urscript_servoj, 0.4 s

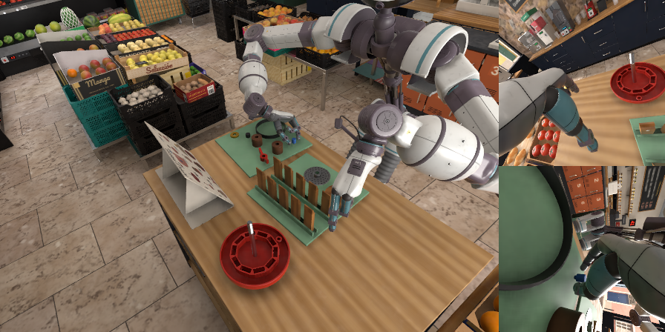R joints 87 70 -91 123 127 -72 -157, 390 -178 895, 3 71 -71, -100 4 0, 20, tips 22 30 153, 23 85 154, 9 55 92. L joints 75 61 -35 119 49 -100 59, 683 373 1135, 1 0 -100, -92 -39 -1, 85, tips 21 14 152, 22 -129 153, 8 -54 93. Torso joints 483. Base. Camera 1136 698 1806, -36 -64 -68, -82 56 -10
servoj([1.5124, 1.2285, -1.5849, 2.1383, 2.2134, -1.2637, -2.7389]) # right
rq_move(213) # right
set_thumb([0.022, 0.030, 0.153]) # right
set_index([0.023, 0.085, 0.154]) # right
set_middle([0.009, 0.055, 0.092]) # right
servoj([1.3174, 1.0676, -0.6123, 2.0788, 0.8504, -1.7431, 1.0381]) # left
rq_move(72) # left
set_thumb([0.021, 0.014, 0.152]) # left
set_index([0.022, -0.129, 0.153]) # left
set_middle([0.008, -0.054, 0.093]) # left
set_torso([0.483])
set_base([0.000, 0.000, 0.0000])

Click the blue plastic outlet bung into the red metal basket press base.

servoj([1.5240, 1.2365, -1.5688, 2.1551, 2.2251, -1.2748, -2.7185]) # right
servoj([1.3168, 1.0684, -0.6118, 2.0796, 0.8509, -1.7427, 1.0385]) # left
rq_move(73) # left
set_index([0.023, -0.130, 0.153]) # left
set_base([0.000, 0.000, 0.0001])
